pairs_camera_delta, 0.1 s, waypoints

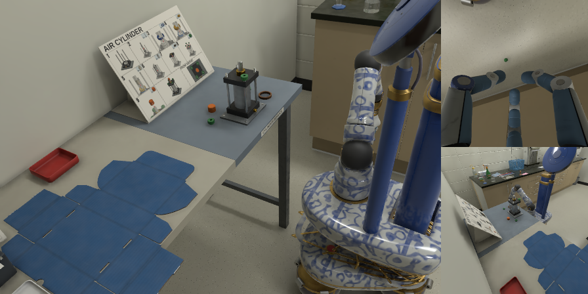R 696 -35 1857, 9 79 60, -7 -60 80, 27, tips 0 -24 145, 18 10 143, -18 10 144. Base. Camera 1580, -10 -78 -61

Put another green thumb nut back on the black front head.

position x=+35 y=+37 z=+29 rotation rx=-0.1 ry=-6.8 rz=-5.6 grip=+10 thumb thumb_x=+0 thumb_y=-4 thumb_z=+2 index index_x=+6 index_y=+4 index_z=+3 middle middle_x=-7 middle_y=+3 middle_z=+3 | base forward=+0 left=+0 turn_left=+0.0
